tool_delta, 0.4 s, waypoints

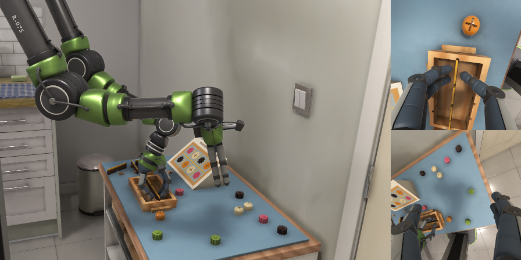R 84 434 1037, 22 94 26, 10 24 -97, 126, tips 0 -75 146, 12 74 147, -12 74 147. L -97 633 1227, 15 99 -2, -92 13 -38, 15, tips 0 17 145, 12 -16 147, -12 -16 146. Base. Camera 683, 2 31 95, 100 -5 0

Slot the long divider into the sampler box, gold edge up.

R500500500 L440498494500500500499t500500500i500500500m500500500 B500500500
